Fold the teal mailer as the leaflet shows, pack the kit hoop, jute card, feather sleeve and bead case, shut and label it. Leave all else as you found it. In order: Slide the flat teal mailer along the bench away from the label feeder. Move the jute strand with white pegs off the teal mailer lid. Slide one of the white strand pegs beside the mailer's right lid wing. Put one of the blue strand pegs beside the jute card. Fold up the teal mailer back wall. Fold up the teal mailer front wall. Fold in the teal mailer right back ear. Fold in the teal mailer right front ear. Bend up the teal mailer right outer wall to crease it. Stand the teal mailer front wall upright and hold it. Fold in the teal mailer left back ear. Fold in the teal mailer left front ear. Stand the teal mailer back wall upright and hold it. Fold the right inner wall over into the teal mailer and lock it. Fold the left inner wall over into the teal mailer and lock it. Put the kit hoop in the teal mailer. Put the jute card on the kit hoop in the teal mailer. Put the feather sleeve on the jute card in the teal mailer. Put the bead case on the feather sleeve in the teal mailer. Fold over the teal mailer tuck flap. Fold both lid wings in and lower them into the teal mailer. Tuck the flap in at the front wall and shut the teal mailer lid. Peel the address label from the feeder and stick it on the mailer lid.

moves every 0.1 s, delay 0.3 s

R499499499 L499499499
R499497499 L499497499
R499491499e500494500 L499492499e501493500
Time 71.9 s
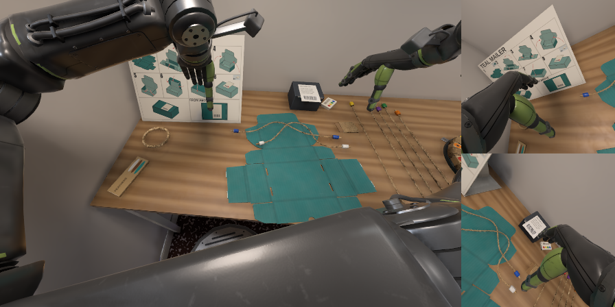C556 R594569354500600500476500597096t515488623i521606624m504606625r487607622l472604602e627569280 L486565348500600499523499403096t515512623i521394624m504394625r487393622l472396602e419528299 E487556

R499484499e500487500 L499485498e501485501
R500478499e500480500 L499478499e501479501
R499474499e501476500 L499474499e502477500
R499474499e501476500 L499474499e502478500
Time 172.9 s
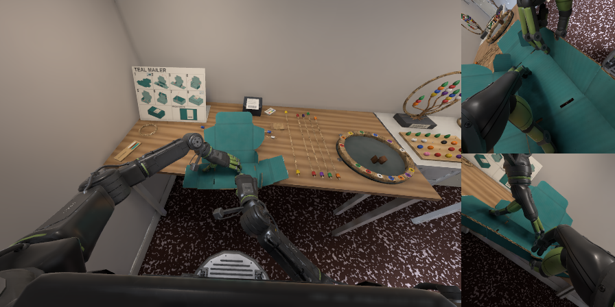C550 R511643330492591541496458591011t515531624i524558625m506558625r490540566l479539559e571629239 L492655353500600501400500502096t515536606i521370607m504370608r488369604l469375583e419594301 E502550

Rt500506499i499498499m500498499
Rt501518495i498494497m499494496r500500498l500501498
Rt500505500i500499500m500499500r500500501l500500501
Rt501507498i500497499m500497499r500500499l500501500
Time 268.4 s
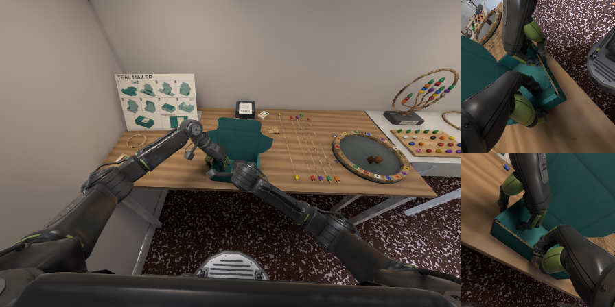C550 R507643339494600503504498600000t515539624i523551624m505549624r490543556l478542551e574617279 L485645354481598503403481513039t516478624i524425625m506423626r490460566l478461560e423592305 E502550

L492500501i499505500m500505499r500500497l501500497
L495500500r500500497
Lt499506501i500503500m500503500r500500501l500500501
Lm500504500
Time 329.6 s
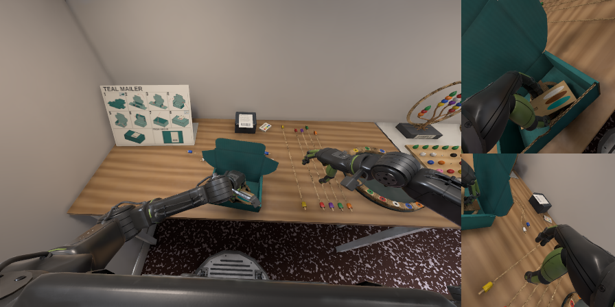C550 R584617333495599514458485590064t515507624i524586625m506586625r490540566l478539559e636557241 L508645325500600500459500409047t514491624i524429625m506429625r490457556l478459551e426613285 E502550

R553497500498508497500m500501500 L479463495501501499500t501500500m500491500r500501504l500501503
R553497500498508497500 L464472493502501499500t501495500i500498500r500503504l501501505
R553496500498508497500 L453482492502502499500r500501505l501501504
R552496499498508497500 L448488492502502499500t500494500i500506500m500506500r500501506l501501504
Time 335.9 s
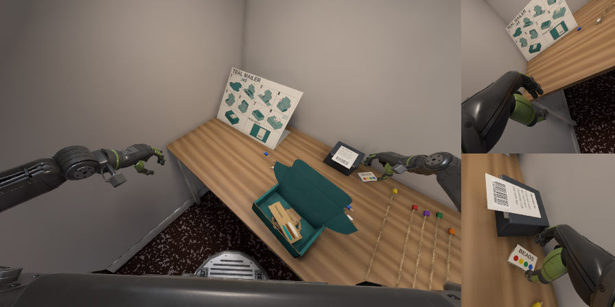C550 R660644349510599504491497600062t515508624i524585625m506586625r490540566l478539559e628582257 L432617335509598515448518416031t515476625i524430625m506430625r490460566l479461560e369557249 E502550

Rt499502500
hold
Rt501502500
hold
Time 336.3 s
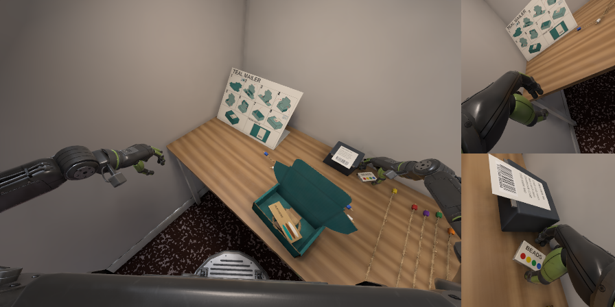C550 R660650349510599503491498600063t515507624i524585625m506586625r490540566l478539559e627585260 L433617335509598515448518416031t515476625i524430625m506430625r490460566l479461560e370557250 E502550

R501503499
R500500499t501503501
R500499499
hold
hold
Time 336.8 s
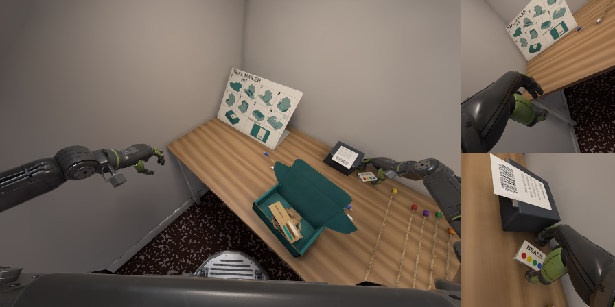C550 R660650349510599503491498600063t515507624i524585625m506586625r490540566l478539559e627585260 L432617335509598515448518416031t515476625i524430625m506430625r490460566l479461560e370557249 E502550

Rt500505500i500495500m500495500
Rt500504500
Ri500495500m500495500
Rt500504500i500495500m500495500
Ri500495500m500495500
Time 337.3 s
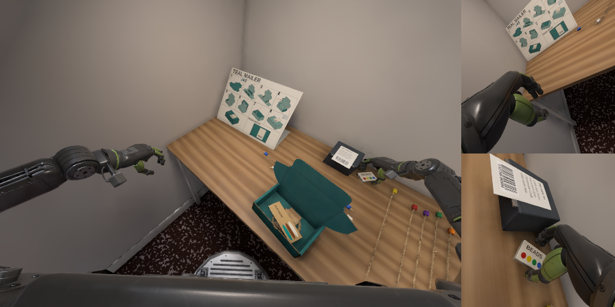C550 R660650349510599503491498600059t515508625i524583625m506583625r490540566l478539559e627584259 L432617335509598515448518416031t515476625i524430625m506430625r490460566l479461560e369557249 E502550

Ri500495500m500495500
Rt500504500i500495500m500495500
Rt500504500i500495500m500495500
Rt500505500i500495500m500495500
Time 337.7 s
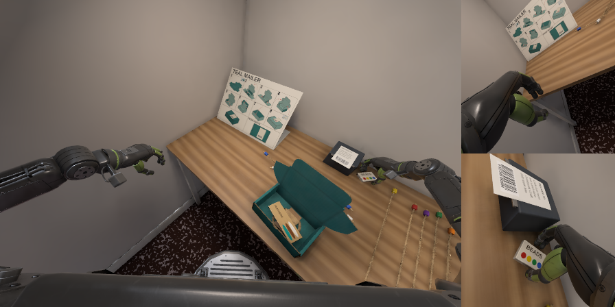C550 R660650349510599503491498600052t515509625i524576625m506577625r490540566l478539559e627584259 L432617335509598515448518416031t515476625i524430625m506430625r490460566l479461560e369557249 E502550

Rt500505500i500495500m500495500
Rt500505500i500495500m500495500
Rt500501500i500495500m500495500
Rt500503500i500499500m500499500
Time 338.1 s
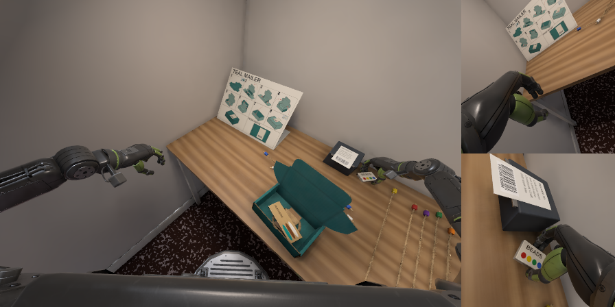C550 R660650349510599503491498600046t515510625i524571625m506572625r490540566l478539559e627584259 L432617335509598515448518416031t515476625i524430625m506430625r490460566l479461560e369557249 E502550

Rt501509499i500498499m500498499r500500499
Rt501514499i499497499m500497498r500500497l501500497
Rt501515499i499496499m500495498
Rt501515499i499493499m500493498r500500497
Rr500500497l501501498
Rl501501498
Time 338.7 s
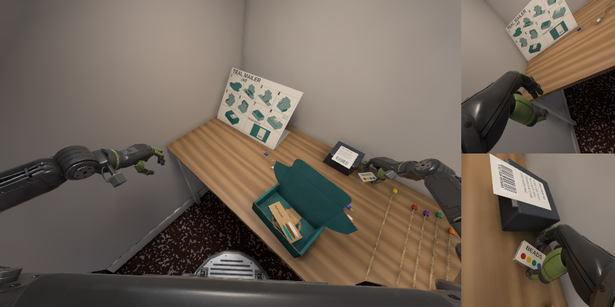C550 R660650349510599503491498600041t515512624i524568625m506568625r490540564l479539558e627584259 L432617335509598515448517416031t515476625i524430625m506430625r490460566l479461560e369557249 E502550

Rr500500497l500500498
Rt501515498r500500497l500500498
R499499499
R499491498r500501498l500501498
R499480497
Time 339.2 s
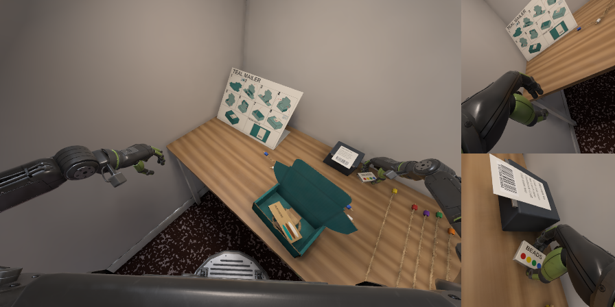C550 R660650349510599503491498600040t515512625i524567626m507568625r490540560l479540554e627584259 L432617335509598515448517416031t515476625i524430625m506430625r490460566l479461560e369557249 E502550

R499468493
R498461489r499501499l500501499
R497460482
R495462476
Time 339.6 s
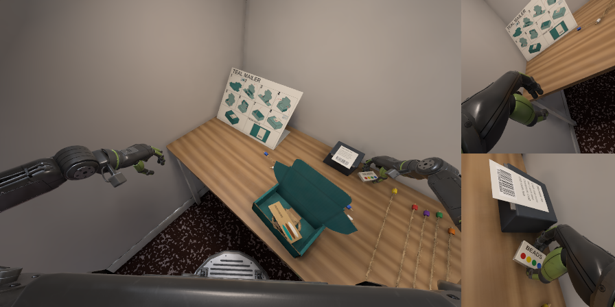C550 R660645348510599503491498600040t515513625i524568626m507568626r490541558l479541552e629580255 L432617335509598515448517416031t515476625i524430625m506430625r490460566l479461560e369557249 E502550

R492466471r500501499l500500499
R488470468
R485472466500499501500e502406487
R487471464e493423487
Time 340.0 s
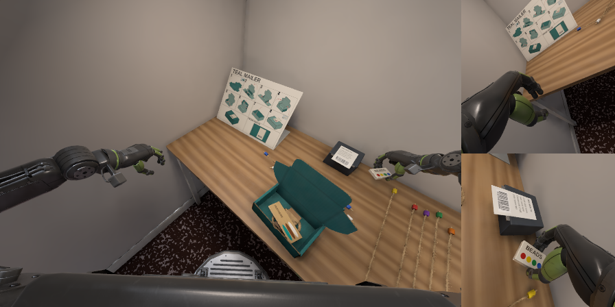C550 R658628340510599504491497600040t515513625i524568626m507568626r490541557l478542551e636563243 L432617335509598515448517416031t515476625i524430625m506430625r490460566l479461560e369557249 E502550

R495477471500501500500e493457485
R498490485
hold
hold
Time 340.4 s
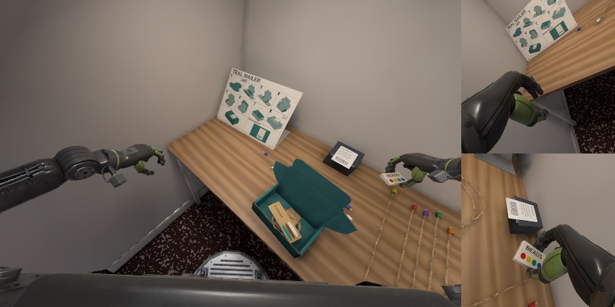C550 R654617326511599504490497599040t515513624i524568626m507568626r490542556l478542551e635532236 L432617335509598515448517416031t515476625i524430625m506430625r490460566l479461560e369557249 E502550

hold
hold
B500500499
B498502493
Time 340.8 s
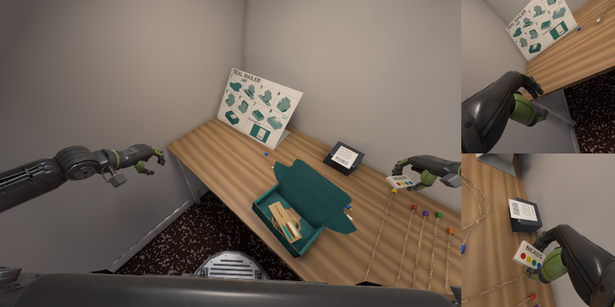C550 R653616325510599504490497599040t515513624i524568626m507568626r490542556l478542551e635532236 L432617335509598515448517416031t515476625i524430625m506430625r490460566l479461560e369557249 E502550

B495504483
B492507471
B490510460
B487513451
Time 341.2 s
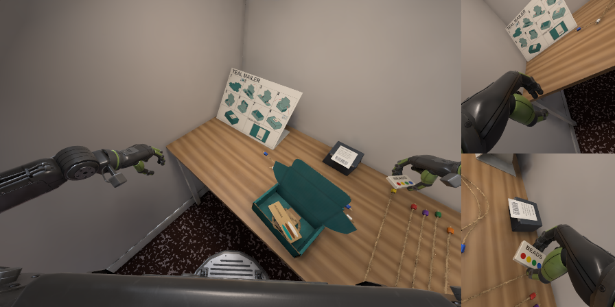C550 R653616325510599504490497599040t515513624i524568626m507568626r490542556l478542551e635532236 L432617335509598515448517416031t515476625i524430625m506430625r490460566l479461560e369557249 E502550

B485515443
B483517436
B482518429
B481519425
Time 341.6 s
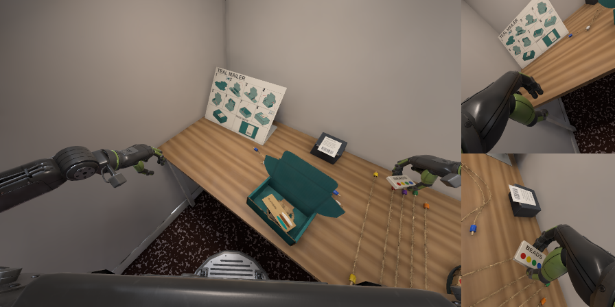C550 R653616324510599504490497599040t515513624i524568626m507568626r490542556l478542551e634531232 L432617335509598515448517416031t515476625i524430625m506430625r490460566l479461560e369557251 E502550

B480520422
B480521420
B480521420
B480521422
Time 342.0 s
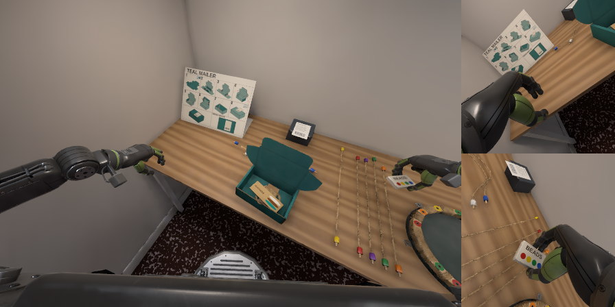C550 R653616325510599504490497599040t515513624i524568626m507568626r490542556l478542551e633532231 L432617335509598515448517416031t515476625i524430625m506430625r490460566l479461560e369557252 E502550

B481520426
B482518430
B484516436
B486514444
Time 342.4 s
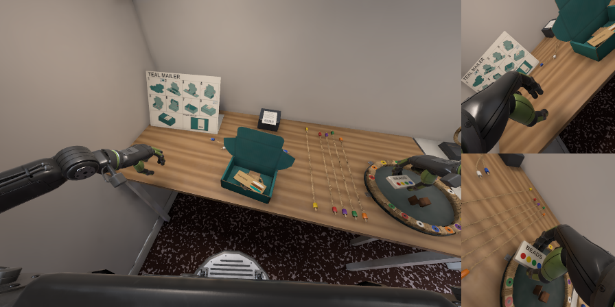C550 R653616325510599504490497599040t515513624i524568626m507568626r490542556l478542551e634532232 L432617335509598515448517416031t515476625i524430625m506430625r490460566l479461560e369557252 E502550

B488512453
B490509463
B493507473
B496504484
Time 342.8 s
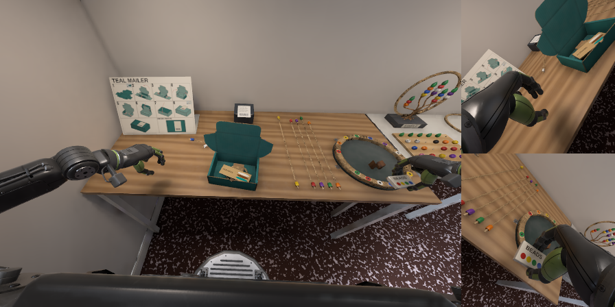C550 R654616325510599504490497599040t515513624i524568626m507568626r490542556l478542551e634532234 L432617335509598515448518416031t515476625i524430625m506430625r490460566l479461560e369557251 E502550

hold
hold
B500500500
hold
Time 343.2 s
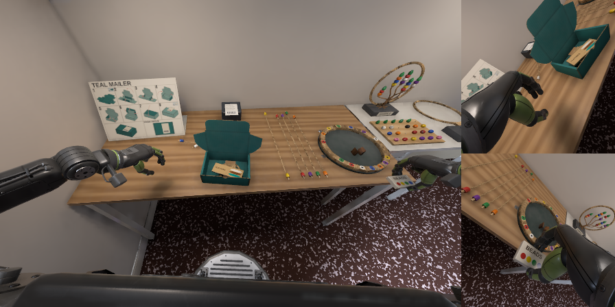C550 R654616325510599504490497599040t515513624i524568626m507568626r490542556l478542551e635532237 L433617335509598515448518416031t515476625i524430625m506430625r490460566l479461560e370557250 E502550

Re501505497
hold
R493499500500499500500e502509496
R476500504500495500500
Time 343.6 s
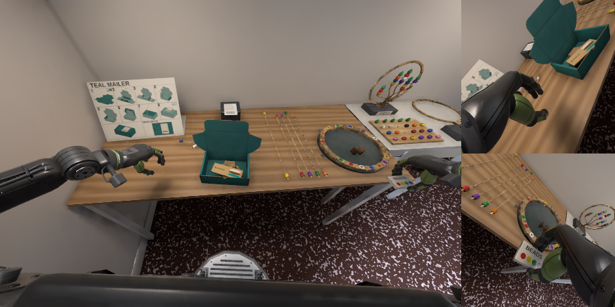C550 R653616325510599504490497599040t515513624i524568626m507568626r490542556l478542551e635532235 L432617335509598515448517416031t515476625i524430625m506430625r490460566l479461560e369557249 E502550

R459501508500492500500
R452501509500491500500
R451501510500491500500
R452501510500490500500
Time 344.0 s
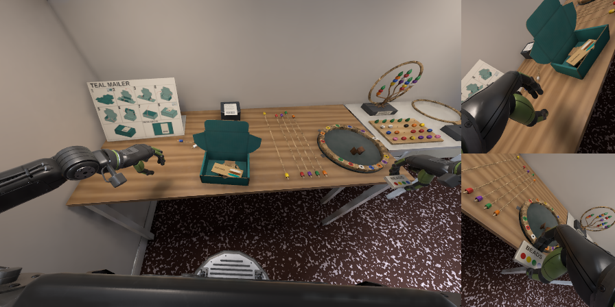C550 R647616326510599504485497599040t515513624i524568626m507568626r490542556l478542551e635534235 L432617335509598515448518416031t515476625i524430625m506430625r490460566l479461560e369557250 E502550

R452502509500490500500
R452501509501491500500
R452502509501491500500
R452501509500490500500
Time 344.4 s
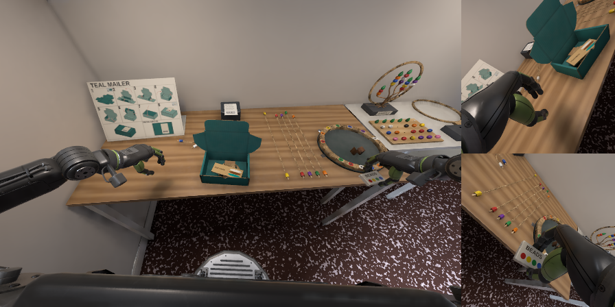C550 R629617330510599505473498596040t515513624i524568626m507568626r490542556l478542551e636535238 L432617335509598515448517416031t515476625i524430625m506430625r490460566l479461560e370557249 E502550

R453501509500490500500
R453501510501491500500
R453501510501491500500
R453500510500490500500
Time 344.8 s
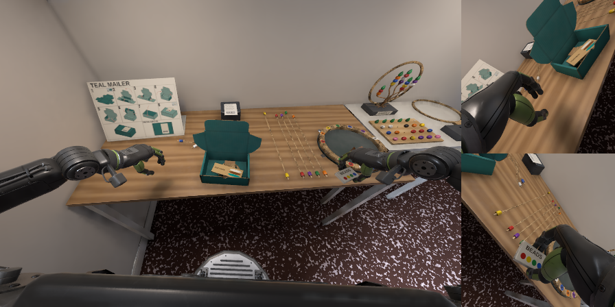C550 R608618334509599506460498592040t515513624i524568626m507568626r490542556l478542551e637549240 L432617335509598515448517416031t515476625i524430625m506430625r490460566l479461560e369557249 E502550

R452501510500490500500
R452502509500490500500
R452502509500491500500
R452501509500491500500
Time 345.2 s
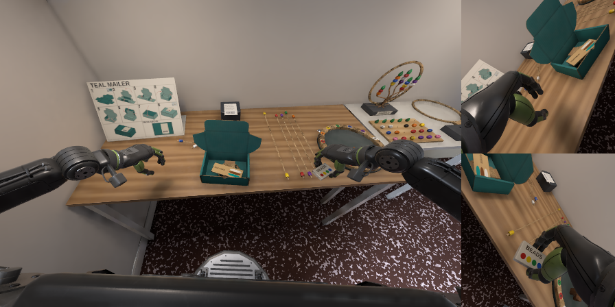C550 R588619338508599508448497585040t515513624i524568626m507568626r490542556l478542551e633574248 L432617335509598515448517416031t515476625i524430625m506430625r490460566l479461560e369557249 E502550

R453501509500490501500
R453501508500490501500
R453501508501491500500
R453501509501491500500
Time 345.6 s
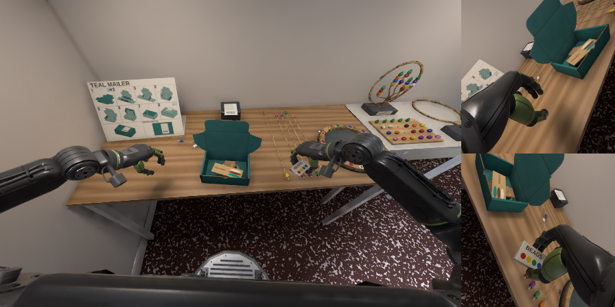C550 R564621343507599509435498576040t515513624i524568626m507568626r490542556l478542551e621590265 L432618335509598515448517416031t515476625i524430625m506430625r490460566l479461560e370557249 E502550

R453501509500491500500
R454502509500491500500
R453502509501490501500
R453501509500490501500
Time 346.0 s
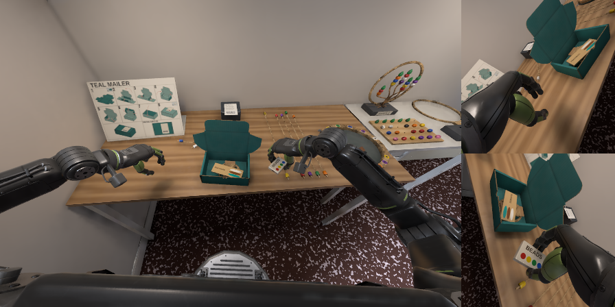C550 R544622347505599510425498566040t515513624i524568626m507568626r490542556l478542551e609597278 L432618335509598515448517416031t515476625i524430625m506430625r490460566l479461560e370557249 E502550

R454500509500491500500
R454501509501491500500
R454502509501490501500
R453501509500490501500
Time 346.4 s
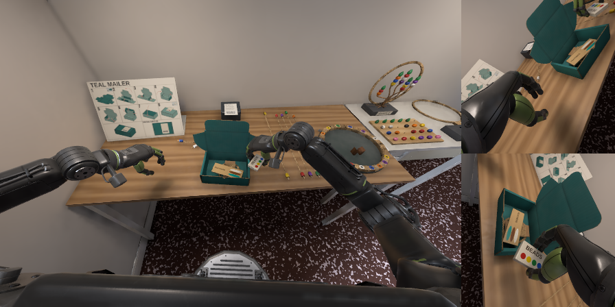C550 R526623350504599510417498556040t515513624i524568626m507568626r490542556l478542551e598599286 L433618335509598515448517416031t515476625i524430625m506430625r490460566l479461560e370557249 E502550

R460500507500492500500
R477499504
R494499500501499501500
hold
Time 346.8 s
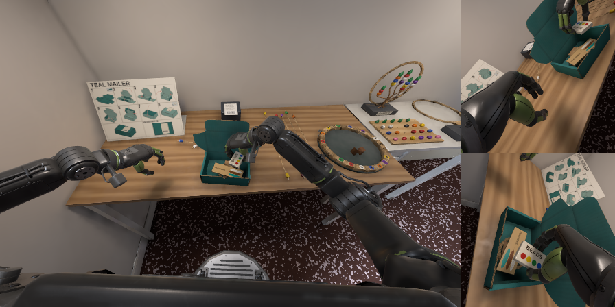C550 R503624355502599510409498542040t515513624i524568626m507568626r490542556l478542551e579598298 L433618335509598515448517416031t515476625i524430625m506430625r490460566l479461560e370557249 E502550

hold
hold
R501499500500500500500
hold
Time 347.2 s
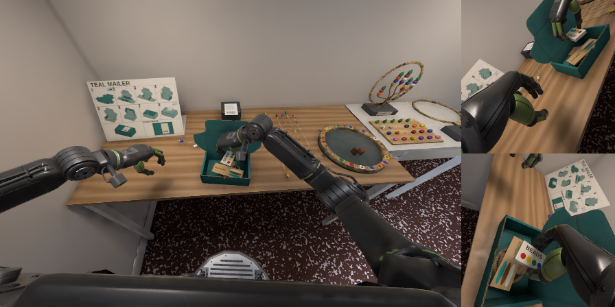C550 R499624355502599511408497540040t515513624i524568626m507568626r490542556l478542551e578598298 L433617335509598515448517416031t515476625i524430625m506430625r490460566l479461560e370557249 E502550

R502499499
hold
hold
hold
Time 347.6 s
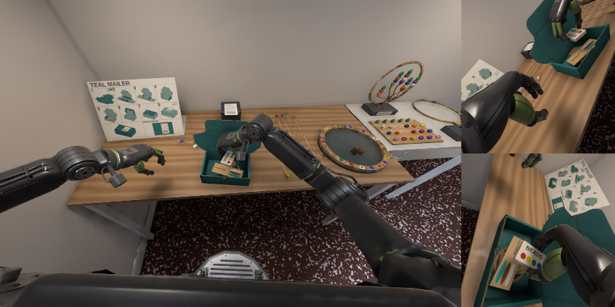C550 R499624356502599511408497540040t515513624i524568626m507568626r490542556l478542551e578598298 L433618335509598515448518416031t515476625i524430625m506430625r490460566l479461560e370557249 E502550

R501512499
R501525498
R501532498
R501530498
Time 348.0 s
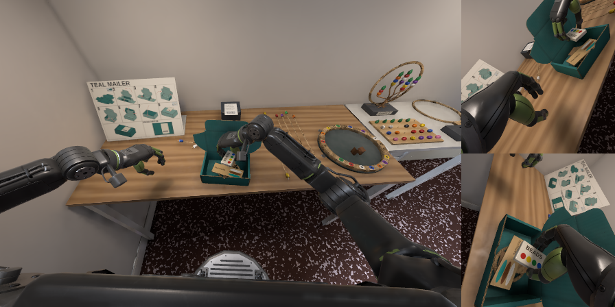C550 R500624356502599511408497540040t515513624i524568626m507568626r490542556l478542551e578599298 L433618335509598515448518416031t515476625i524430625m506430625r490460566l479461560e370557249 E502550

R501524498
R501518499
R501515499
R501512499
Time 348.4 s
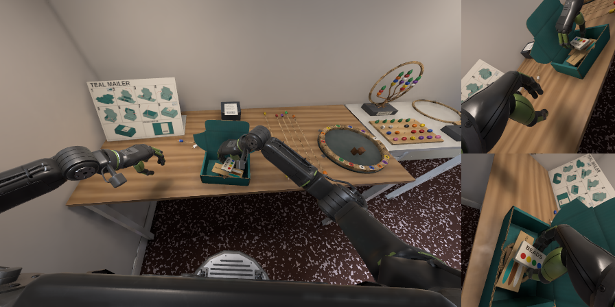C550 R500638355502599511408498540040t515513624i524568626m507568626r490542556l478542551e578603294 L433618335509598515448518416031t515476625i524430625m506430625r490460566l479461560e370557249 E502550

R501506499
hold
hold
hold
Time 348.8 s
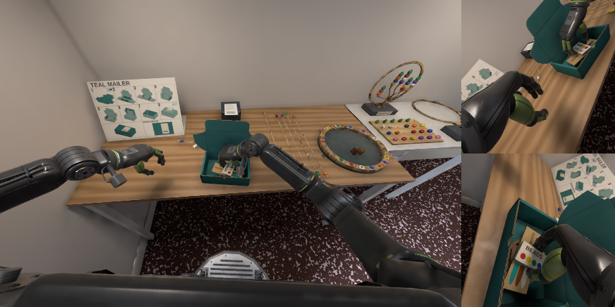C550 R500643356501599511408497540040t515512624i524567625m507567625r490542556l478542551e577605293 L433617335509598515448518416031t515476625i524430625m506430625r490460566l479461560e370557249 E502550

Rt501508499i500497499m499497499
Rt500501500i500501500m500500501
Rt500498500i500503500m500502500
Rt500496500i500505500m500505500
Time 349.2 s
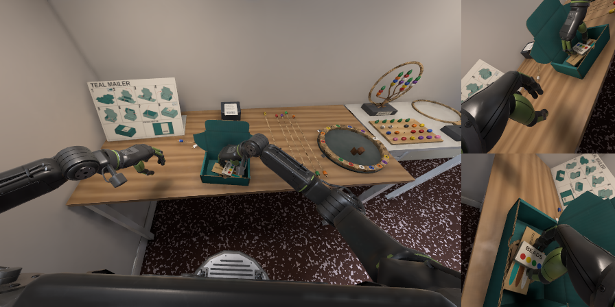C550 R500643356501599511408497540040t515512624i524567625m506567625r490542556l478542551e577605293 L433618335509598515448518416031t515476625i524430625m506430625r490460566l479461560e370557250 E502550

Rt500491500i500518500m500516499r500499502l500499501
Rt501492500i500520500r500497503l501497503
R502504498i500520500m500510500r500499506l501498505
Ri500514500r500499504
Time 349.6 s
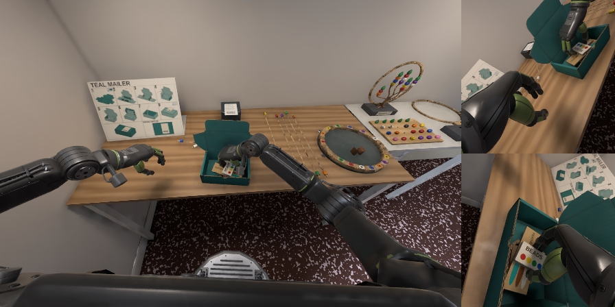C550 R500643356501599511408497540049t514508624i523571625m506574625r490542556l478541551e577605293 L433618335509598515448518416031t515476625i524430625m506430625r490460566l479461560e370557249 E502550

R502494498t501505500i500505500r500500507l500500506
R502476498t501507500i500497500
R502459499500501501500i500494500
R504453496500504501500i500498500m500499499
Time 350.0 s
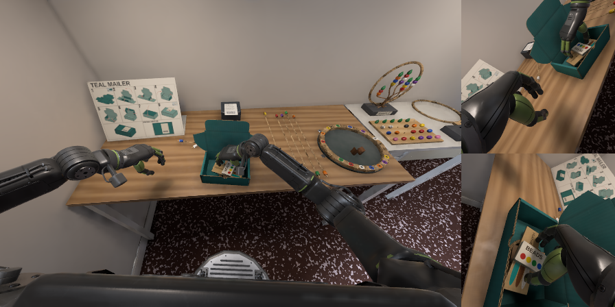C550 R500643355502599511408498540069t515502624i523590625m506584625r490540563l478539556e577605293 L433618335509598515448518416031t515476625i524430625m506430625r490460566l479461560e370557249 E502550

R507458492500508503500t500507500i500497500m500494499r500501498l501500499
R511466489500513506500t500511500i500489500m500489500r500501500l501500500
R514475487500516507500t499512500i500487500m500489500
R514481486500517507500t500510500i500488500m500496500r500500501
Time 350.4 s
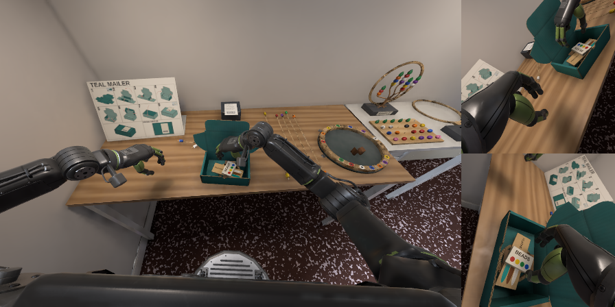C550 R501625354500599511411495545059t516509624i523585625m506582625r490540566l478539559e580600296 L433618335509598515448518416031t515476625i524430625m506430625r490460566l479461560e370557249 E502550

R514483486500517507500t500503500i500496500m500496500
R514484486500517507500t500502500i500497500
R511488489500513506500t500499500i500501500m500500501
R505494495t500505499i500497500m500499500r500500499l500500499
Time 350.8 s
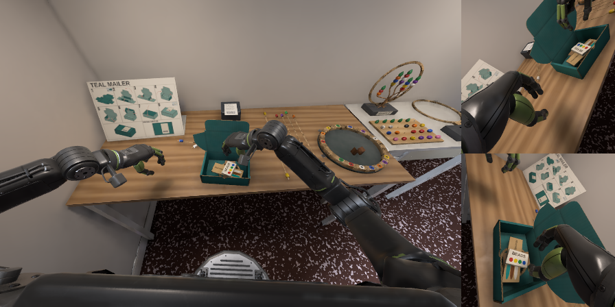C550 R506616349492599512426486565035t515522624i523572625m506573625r490541566l479539559e586603290 L433618335509598515448518416031t515476625i524430625m506430625r490460566l479461560e370557249 E502550

Rt500501500i501500500r500499500l499500500
R500499499500500500500t500505499i500498500m500496499r500500499l500500499
Rt500501500i500501500m500499500r500500501l500500501
Rt500505500i500498500m500497500r500500499l501500499
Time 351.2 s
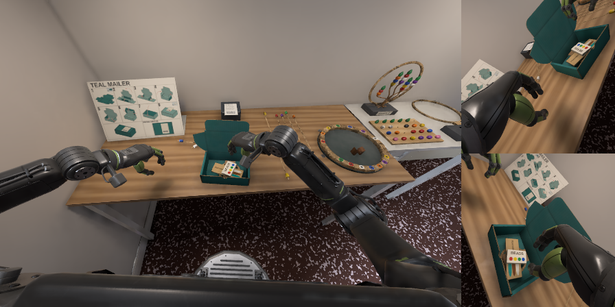C550 R509613346488598513435483574031t515524624i523570625m506571625r490540566l479539559e588605288 L433618335509598515448518416031t515476625i524430625m506430625r490460566l479461560e370557249 E502550

Rt500500501i500500501m500500501r500500501l500500501
Rt500498500m500501500
Rt500497500
R501500499
Ri500500499
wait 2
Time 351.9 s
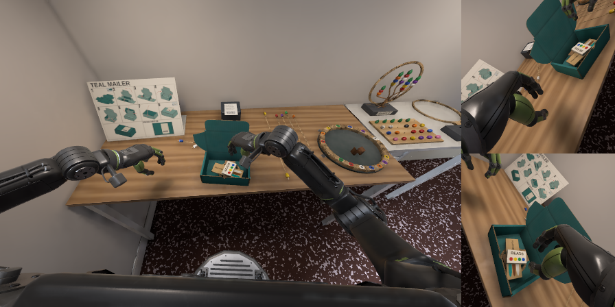C550 R509613346488598513435483574030t515524624i524570626m506570625r490540566l478539560e588605287 L433618335509598515448518416031t515476625i524430625m506430625r490460566l479461560e370557249 E502550

R500482503502507500500 L510502502500507501500
R499466508503515501500 L519505506500515501500
R497459511504518502500 L523506508500518501500
R497461512504518501500 L523506507499518501500
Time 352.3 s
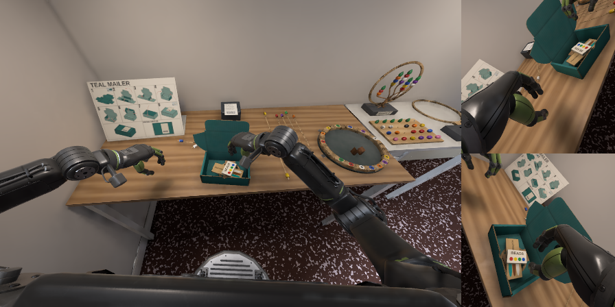C550 R508611347489598514437482576031t515524624i524570625m506570625r490540566l478539560e587605288 L434618335509599515445517418031t515476625i524430625m506430625r490460566l479461560e370559250 E502550

R497461511504518501500 L523505507499519502500
R497463511504517501500 L523505507500519502500
R497467512504517501500e484474523 L524505506500518501500
R497471514504518501500e491467524 L523505506500518501500
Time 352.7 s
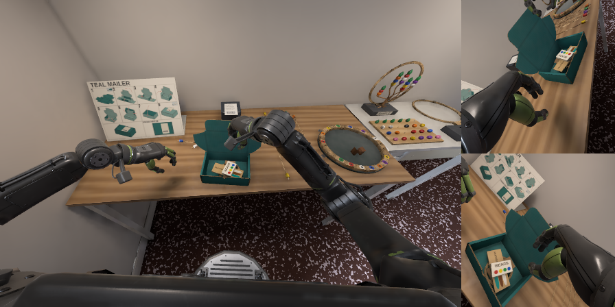C550 R507594352492597522460477589031t515524624i524570625m506570625r490540566l478539560e577599297 L444621339511599510425515436031t515476625i524430625m506430625r490460566l479461560e375574259 E502550

R496479517504518501500e492469521 L523506507500518501500
R495489519504517501500e490475516 L523506507500518501500
R494501523504517502500e488482511 L523506507500518502500
R494509524504516502500e485492506 L523505507500518502500
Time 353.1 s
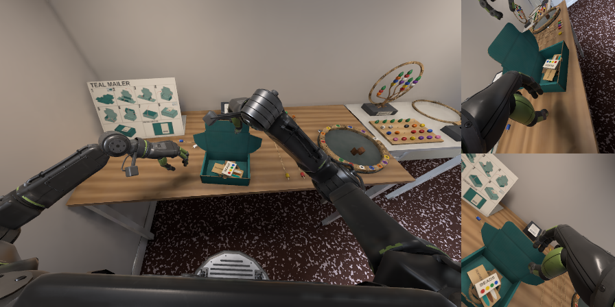C550 R505582359497596529484471594031t515524624i524570625m506570625r490540566l478539560e572587307 L453624342512599507410514458031t515476625i524430625m506430625r490460566l479461560e382584269 E502550

R496508515503510501500 L523506507500517501500
L523505507499517501500
L523505507499518502500
L522505506500517502500
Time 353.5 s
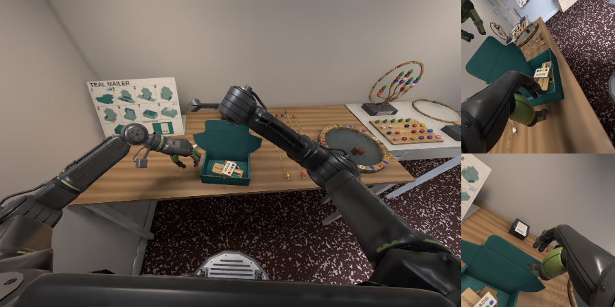C550 R503584368502594533505467594031t515524624i524570625m506570625r490540566l478539560e566583309 L463627345512599503402512483031t515476625i524430625m506430625r490460566l479461560e392589281 E502550

R502499499500500500500 L514503504500510501500
R501499499
hold
L500498498501500500500
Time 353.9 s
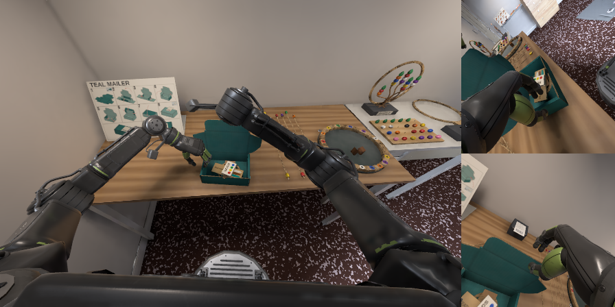C550 R503584368502594534506466594031t515524624i524570625m506570625r490540566l478539560e566583309 L471630347510599499401510506031t515476625i524430625m506430625r490460566l479461560e402591291 E502550

hold
hold
hold
hold
